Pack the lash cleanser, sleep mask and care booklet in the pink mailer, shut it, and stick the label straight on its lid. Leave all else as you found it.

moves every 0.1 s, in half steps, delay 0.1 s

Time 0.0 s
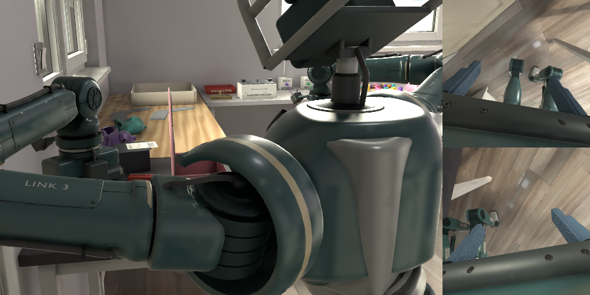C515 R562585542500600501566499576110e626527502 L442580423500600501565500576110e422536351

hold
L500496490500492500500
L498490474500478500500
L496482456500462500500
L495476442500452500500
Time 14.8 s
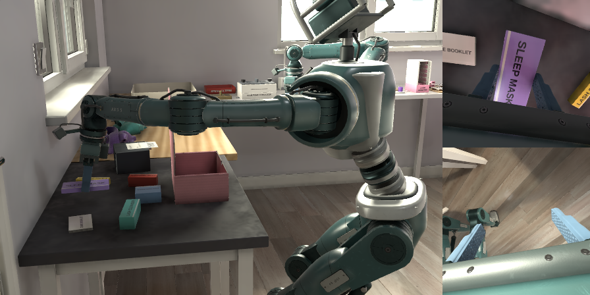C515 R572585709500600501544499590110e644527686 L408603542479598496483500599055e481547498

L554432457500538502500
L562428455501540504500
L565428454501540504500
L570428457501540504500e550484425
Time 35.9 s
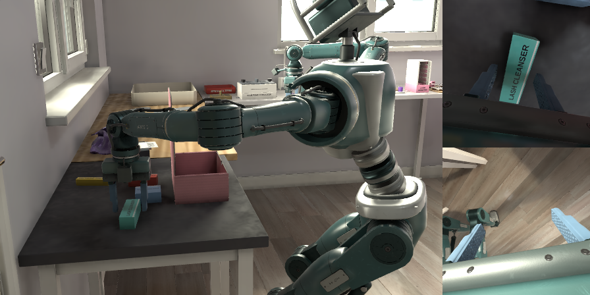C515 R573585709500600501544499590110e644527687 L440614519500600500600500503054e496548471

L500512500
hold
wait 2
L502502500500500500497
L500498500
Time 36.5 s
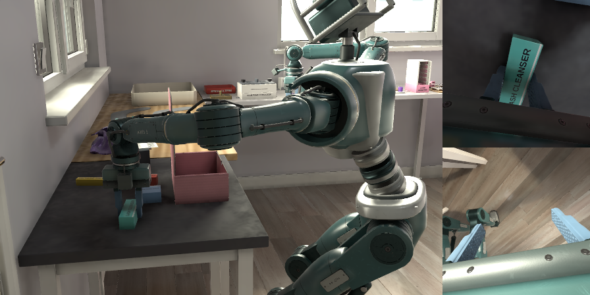C515 R573585709500600501544499590110e644527687 L440616519500600500600500503035e496548471

L500486500
L500472500
L500458500
L500452500
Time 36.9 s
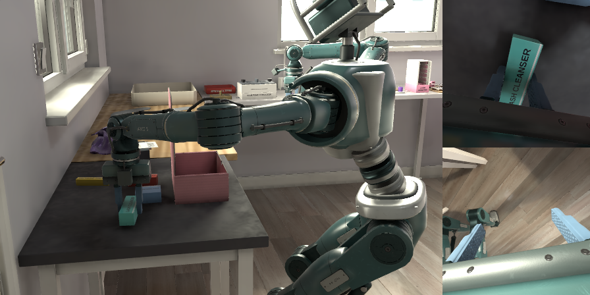C515 R573585709500600501544499590110e644527687 L440611519500600500600500504035e496547470

L500456500
L500464500
L500480500
hold
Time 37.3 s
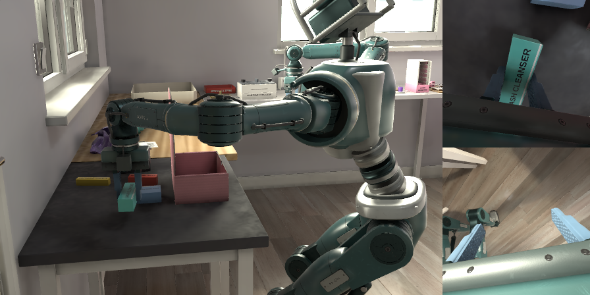C515 R573585709500600501544499590110e644527687 L440604519500600500600500503035e497546470

hold
L522496489
L548492475
L574488463500498502500
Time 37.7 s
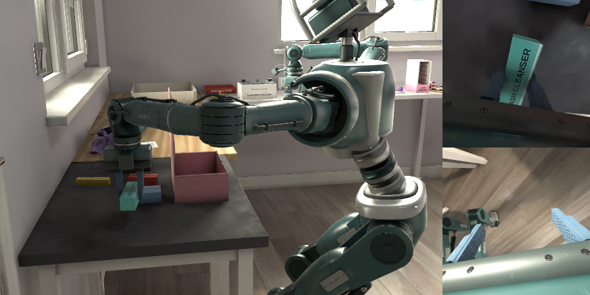C515 R572585709500600501544499590110e644527687 L445603516500600500600500503035e500546466

L591486461
L603482466500498500500
L606478478500496500500
L604476497500496500500
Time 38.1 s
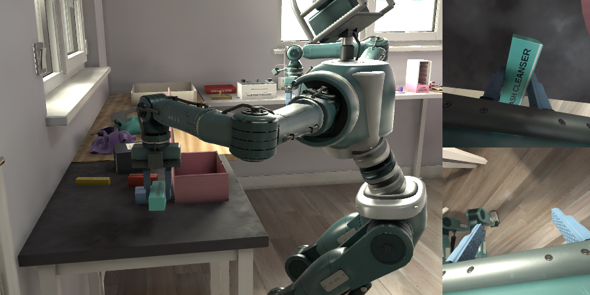C515 R573585709500600501544499590110e644527687 L465599509499600500600501506035e516550454

L602474516498496502500
L591472541498496502500
L578470562500494502500
L558472583500494500500
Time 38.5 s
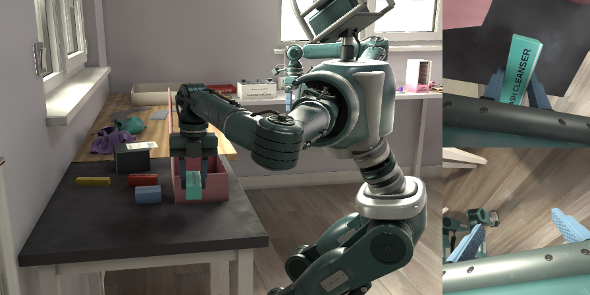C515 R573585709500600501544499590110e644527687 L484594516496600500600504509035e521551451

L539474598
L518478607500498498500e403454567
L505482612500498498500e401444580
L491484611500496498500e408444593
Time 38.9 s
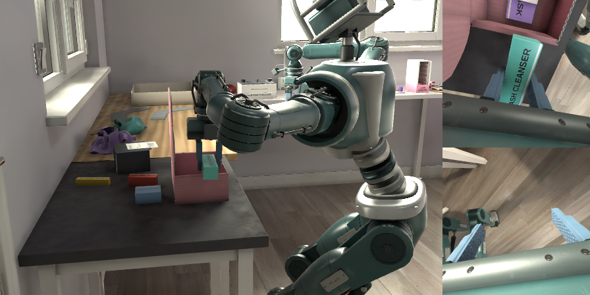C515 R573585709500600501544499590110e644527687 L489589538496600499599504511035e502542464

L482488611
L472492609502498498500
L466494604503498495500
L469496587
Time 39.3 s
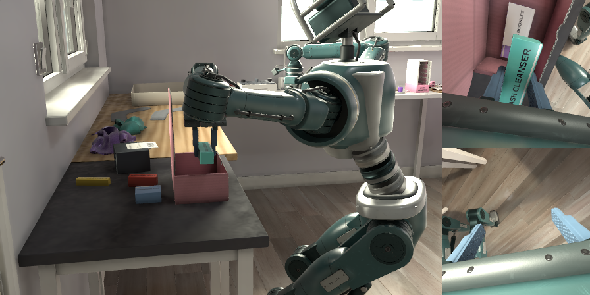C515 R573585709500600501544499590110e644527687 L485587560499600499599502513035e488535486

L474498565502500498500
L484498537
L493498514502500500500
hold
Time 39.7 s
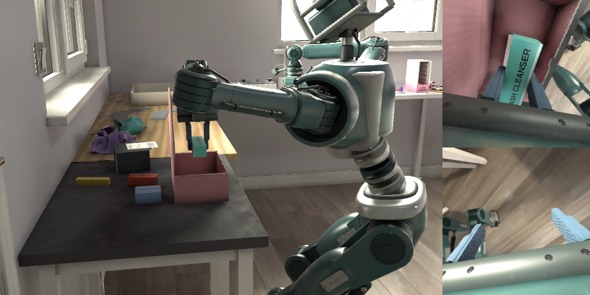C515 R573585709500600501544499590110e644527687 L481586569500600500599500513035e484534494

hold
hold
hold
L500520498
L502542498
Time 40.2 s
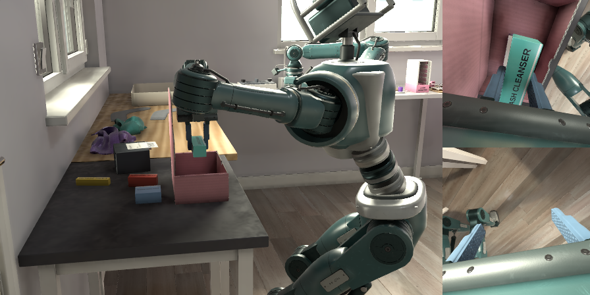C515 R573585709500600501544499590110e644527687 L481588569500600500599500513035e484535494

L502562498e497518497
L500570498
L500568498
L500558500
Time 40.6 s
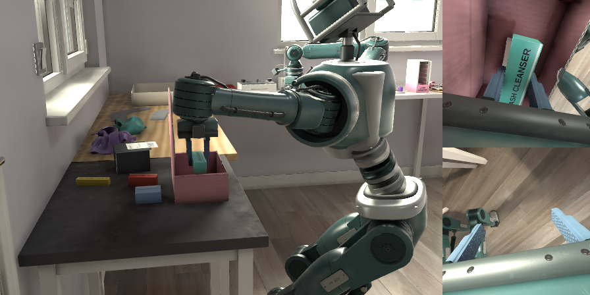C515 R573585709500600501544499590110e644527687 L481602569500600500599500513035e483540494

L500538502
L500524500500500500512
L500512500
hold
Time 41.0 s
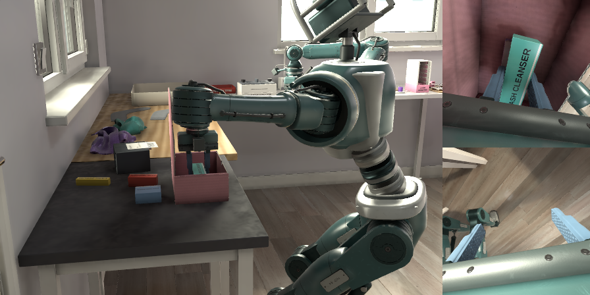C515 R573585709500600501544499590110e644527687 L481608569500600500599500513045e482543494

hold
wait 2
L500496500
L500482500
L500462500
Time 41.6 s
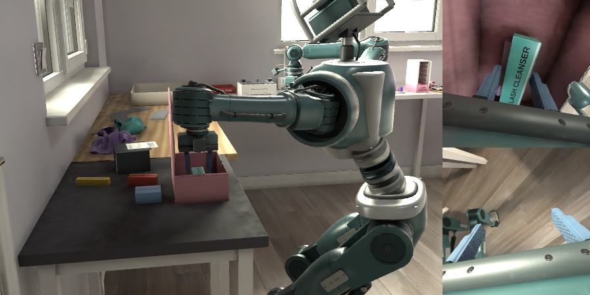C515 R573585709500600501544499590110e644527687 L481607569500600500599500513047e483542494

L500438500
L501422496e509464494
L503410487500500502500e514460482
L505408476503500503500e520464471
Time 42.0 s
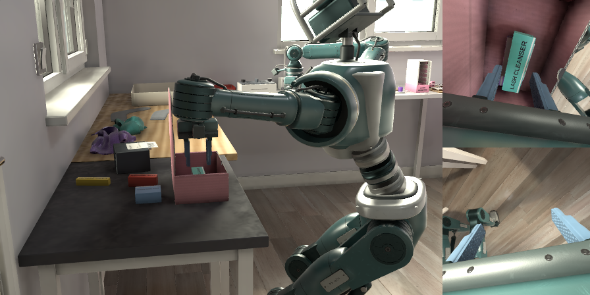C515 R573585709500600501544499590110e644527687 L481594568500600500599500513047e484535492

L509414457504498507500
L509422442504496509479
L509428430506492509500
L505432425508490508500
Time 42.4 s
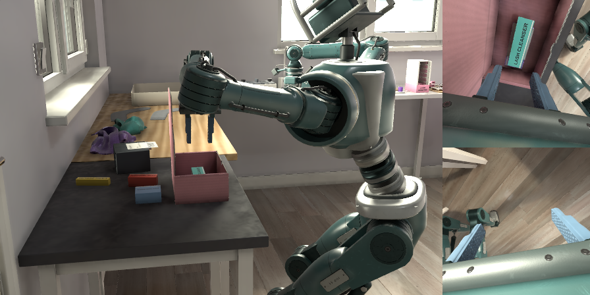C515 R573585709500600501544499590110e644527687 L483576558494600503599505515039e491532480

L496438421510488506500
L488442419511490504500
L475450418513492501500
L464460416512494499500
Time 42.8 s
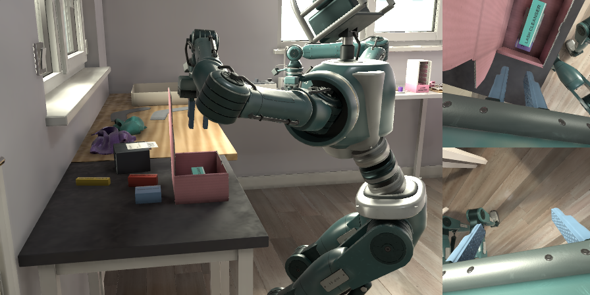C515 R573585709500600501544499590110e644527687 L481563542490599511597508523026e502536465

L454472416510500498500
L446482418510506498500
L439490424509510496500
L438496428509514496500
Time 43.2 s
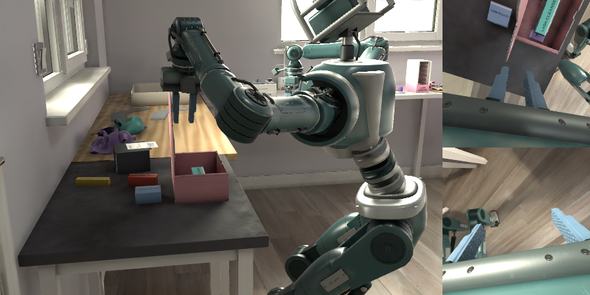C515 R573585709500600501544499590110e644527687 L471557524492598519597504523026e510542458

L445500441505514497500
L457504456503512497500
L474502477
L490502492500502500500
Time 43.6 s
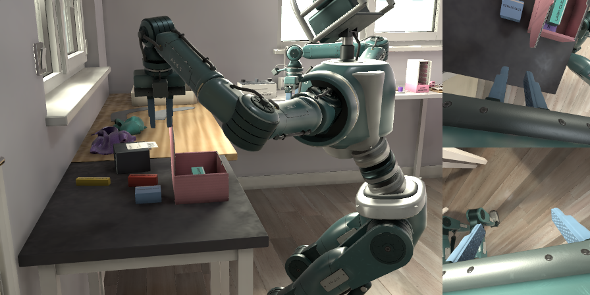C515 R573585709500600501544499590110e644527687 L461557513497597524599500514026e510544457

L500500500
hold
hold
hold
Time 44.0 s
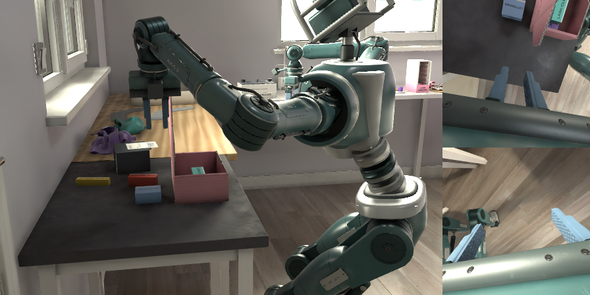C515 R573585709500600501544499590110e644527687 L460557513497597524599500513026e510544457

B499499503
B496495513
B492489527
B489483541
B487478553
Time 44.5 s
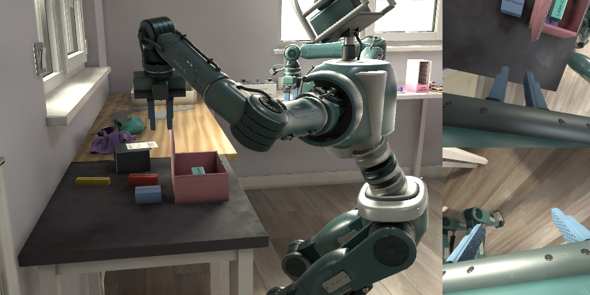C515 R568585709500600501540499592110e640527692 L467557508495597524598500519026e522544455

B484473564
B482470571
B481468575
B482468577
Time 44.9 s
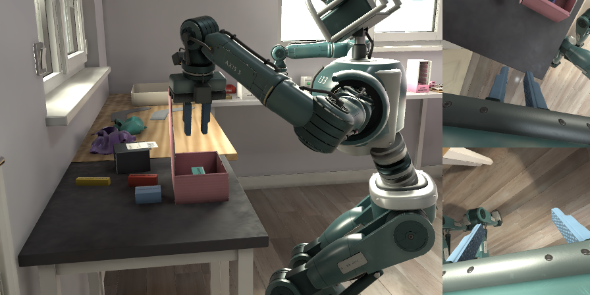C515 R553585710500600501521499598110e625527708 L491557493491597523593500537026e558544451

B482468576
B483470572
B484473565
B486477556
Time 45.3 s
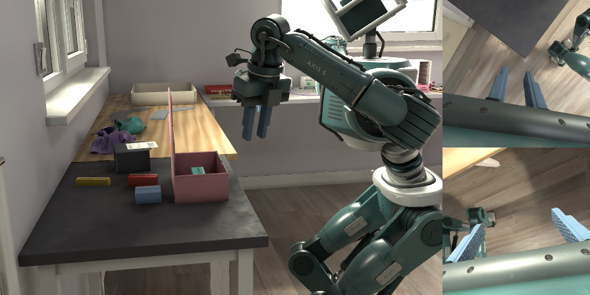C515 R535585707500600501500499600110e607527720 L521557482486597520583500556026e594544455

B489482544
B492488530
B496494515
hold
